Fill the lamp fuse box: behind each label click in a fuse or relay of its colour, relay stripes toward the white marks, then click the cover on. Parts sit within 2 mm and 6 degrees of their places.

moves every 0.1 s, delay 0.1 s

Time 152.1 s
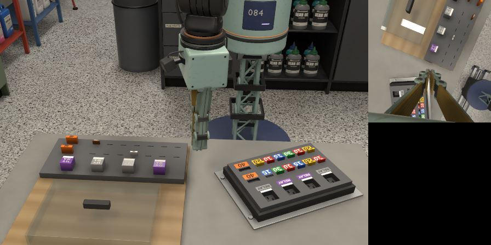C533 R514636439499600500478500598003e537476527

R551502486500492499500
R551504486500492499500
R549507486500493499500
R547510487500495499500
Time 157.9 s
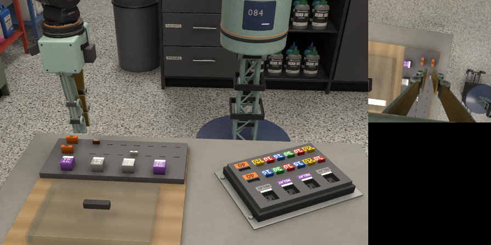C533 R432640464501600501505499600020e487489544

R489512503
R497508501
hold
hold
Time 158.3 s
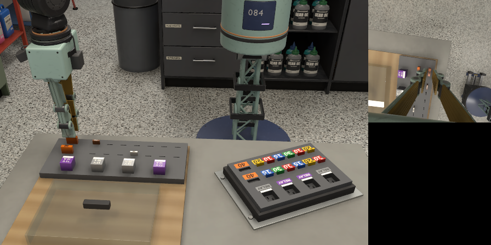C533 R425645466501600500505500600020e482494545

hold
hold
R501508500
R501515500
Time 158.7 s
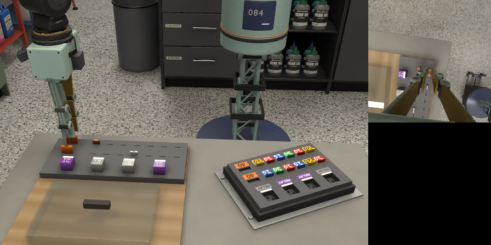C533 R425645466500600500505500600020e483495545

R500515500
R500508500
R500503500
hold
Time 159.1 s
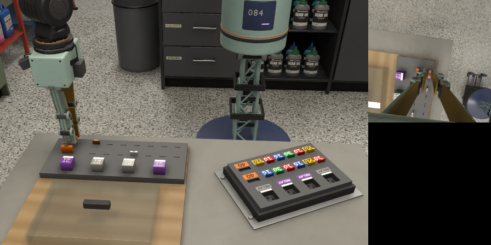C533 R426649466500600500505500600020e482497544

hold
R500499500500501500480
hold
hold
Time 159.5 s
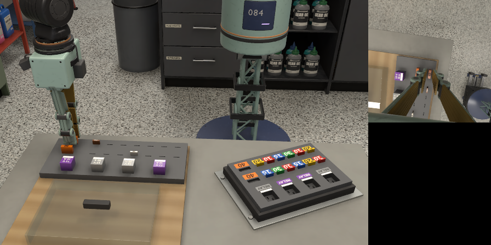C533 R426650466500600500506500600020e482497544

hold
hold
hold
hold
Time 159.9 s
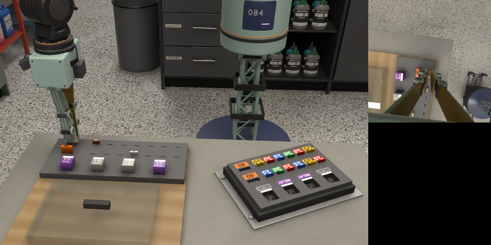C533 R426650466500600500506500600007e482498544

hold
R500488500
R502475499
R515470496500499500500
R529477492
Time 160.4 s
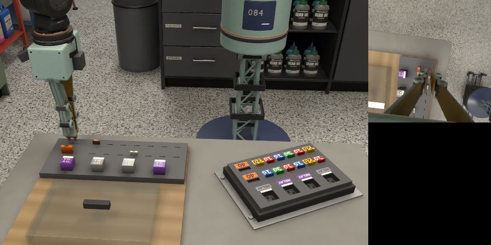C533 R428641465500600499506501600007e485490545

R541484489501498500500
R546487487501496500500
R549492486501495499500
R550494485501495499500
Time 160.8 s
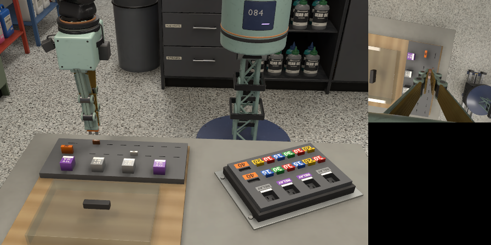C533 R447636460499600500501500600007e497481542

R549495486501494498500
R549495486500493498500
R550496486500493499500
R550497486500493499500
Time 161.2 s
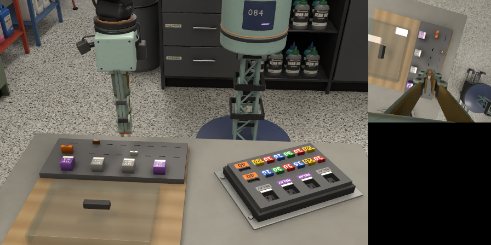C533 R466634455499600500492500600007e506477538

R550498486500492499500
R549498486500492499500
R550500486500492499500
R549501486500493499500
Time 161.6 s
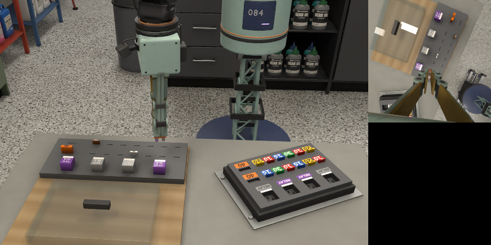C533 R488633449499600500481500598007e520473534

R549501486500493499500
R550502486500493499500
R550504486500494499500
R549505486500494499500
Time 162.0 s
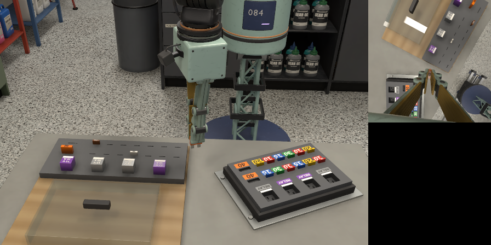C533 R510634443499600500470500596007e533472530

R548506486500495499500
R546508487500496499500
R538512489
R528513492499499499500
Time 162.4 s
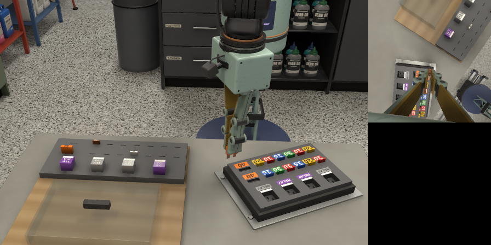C533 R530637437499600501464499593007e546475526

R516512495499499498500
R506510498
hold
R500501500
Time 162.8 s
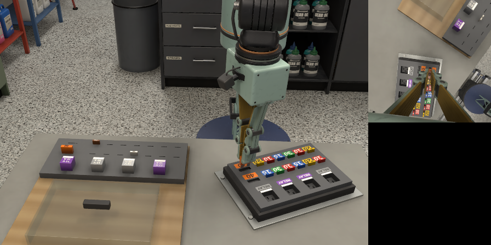C533 R536642436500600501463499593007e550479523

hold
hold
R500505500
R500509501
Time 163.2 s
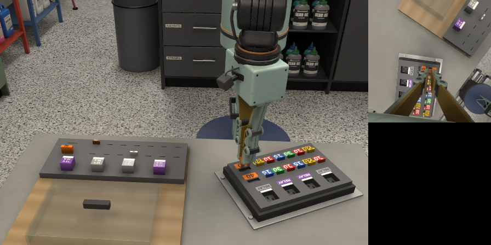C533 R536642436500600500463500593007e550479523

R500511500
R500509500
R500508500
R500509500
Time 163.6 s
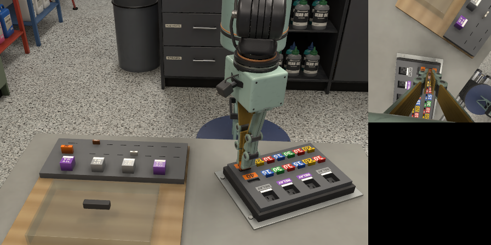C533 R536646436500600500463500593007e550482522

R500511500
R500513500
R500515500
R500517500
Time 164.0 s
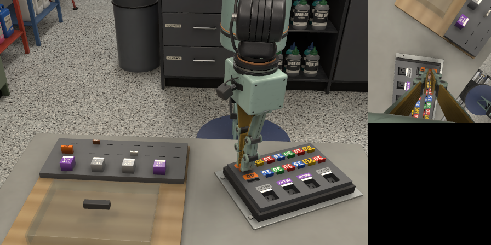C533 R536648436500600500463500593007e550483521

R500514500
hold
R500507500
R500501500
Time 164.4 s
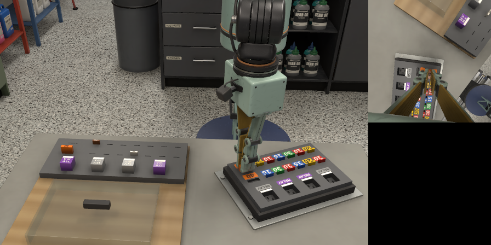C533 R536648436500600500463500593007e550484521

R500499500
hold
hold
R500499500500500500512
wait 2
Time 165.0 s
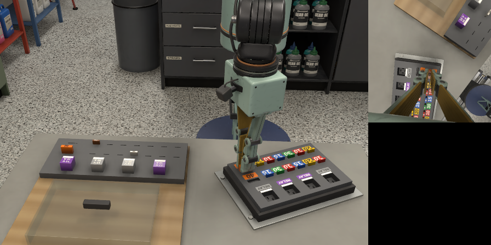C533 R536648436500600500463500593009e550483521

hold
R500496500
R500489500
R491482502
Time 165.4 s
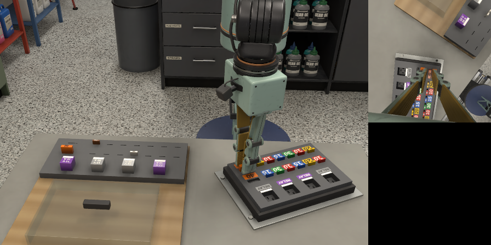C533 R536648436500600500463500593020e550483522

R475480505500501500500
R459482508500502500500
R450486509500504500500
R446492510501505500500
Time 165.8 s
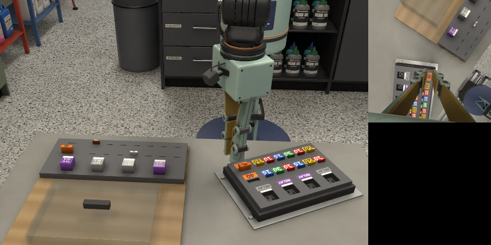C533 R523639438500600499465501594020e541476526

R445495510501506500500
R445496510500506500500
R445496511500507500500
R444497511500508501500
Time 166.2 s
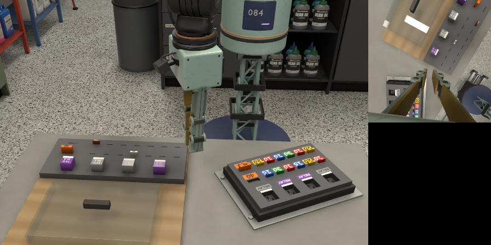C533 R503637442501600500472500596020e529477529

R444499510500508501500
R445499510500508501500
R445500510500509501500
R445500510500509501500
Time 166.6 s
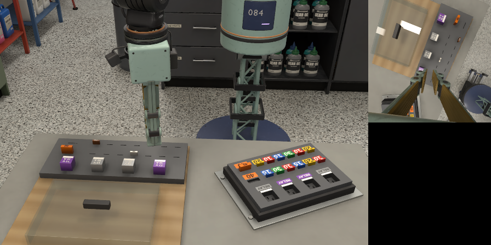C533 R478636446501600500484500599020e515480533

R445502511500508501500
R445504511500507502500
R445504510500507502500
R446506509500506501500
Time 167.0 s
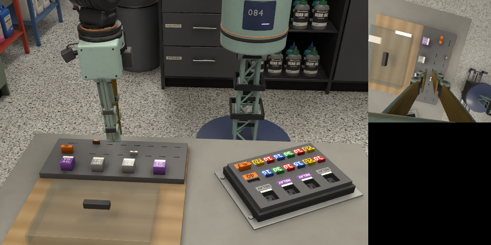C533 R454636450501600500496500600020e501487537

R446509510500505501500
R453511509499504502500
R463513506499503502500
R475514504
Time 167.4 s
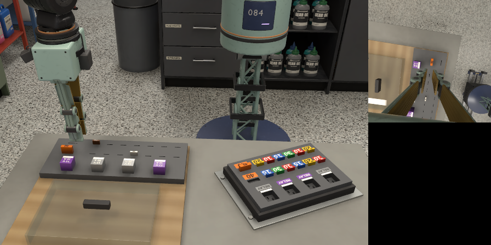C533 R432639454501600501504499600020e488498540

R488513501
R497508501
R500503500
hold
